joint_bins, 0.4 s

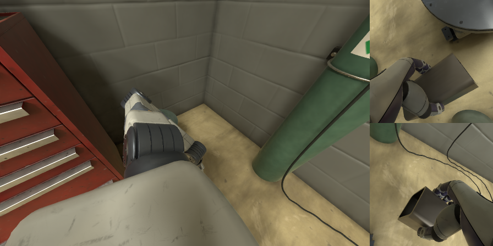R joints -5 26 -33 137 -3 -95 46, 348 -143 408, -12 2 -99, 99 -9 -12, 69, tips 16 7 125, 21 91 126, 4 91 126, -12 90 122, -28 90 109. L joints -24 74 -28 136 35 -69 -6, 193 336 355, -23 55 -80, -37 71 60, 69, tips 15 -10 124, 24 -94 125, 6 -94 125, -10 -43 56, -22 -42 51. Torso joints 303. Base. Head 69 46. Camera 80 76 1016, 25 65 -72, 93 -36 0

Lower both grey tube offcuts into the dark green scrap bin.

128 128 128 128 128 128 128 144 128 128 128 128 128 128 128 128 128 128 128 128 128 128 128 113 235 82 129 94 235 174 144 128 128 128 128 128 128 128 128 128 128 128 128 128 128 128 128 128 128 128 128 128
